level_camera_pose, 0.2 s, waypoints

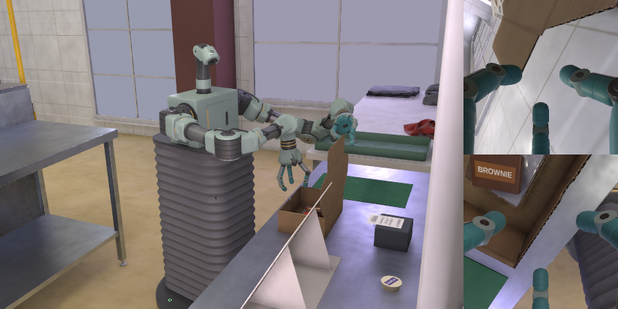R 219 724 1774, 12 99 -6, -89 14 43, 76, tips 0 -46 146, 40 23 146, -40 23 146. L 429 544 1793, -10 24 -96, 56 82 15, 42, tips 0 29 146, 25 -15 147, -25 -15 147. Base. Camera 846, -1 32 95, 100 3 0
R555681693512599494411514543076t500500500i500500500m500500500 L607636698490524404556582515042t500500500i500500500m500500500 B500500500

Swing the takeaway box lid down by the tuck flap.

R555681694512599494411514543071t500504500i497498500m504498500 Lt500499500
